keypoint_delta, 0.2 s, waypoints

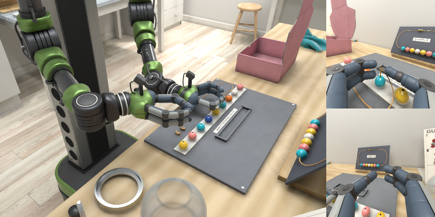R 55 383 517, 96 0 -29, -29 0 -96, 14, tips 0 -16 146, 12 15 147, -12 15 147. L 197 473 721, 100 0 -2, -2 0 -100, 14, tips 0 16 129, 12 -15 130, -12 -15 130. Base. Camera 523, 0 59 81, 100 0 0

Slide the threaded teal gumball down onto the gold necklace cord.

R500500500501500504499500495t500500500i500500500m500500500 L490499500501499496501499505t500500500i500500500m500500500 B500500500
